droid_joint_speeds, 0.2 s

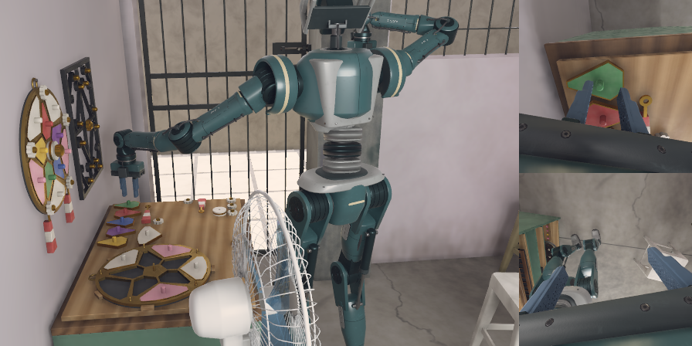R joints -3 113 32 128 -54 97 -132, 284 -304 455, 0 0 -100, 0 -100 0, 110. L joints 28 53 -13 49 -127 83 -63, 416 616 68, 0 1 -100, -62 -79 0, 34. Torso joints 491. Base. Camera -1290 934 753, 84 -42 -34, -45 -89 -1

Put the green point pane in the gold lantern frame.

[0.01, -0.01, 0.00, 0.01, 0.00, 0.01, 0.00, 0.00, 0.18, -0.03, -0.08, -0.31, -0.01, -0.08, -0.39, 0.69, 0.000, 0.000, 0.000, 0.00]
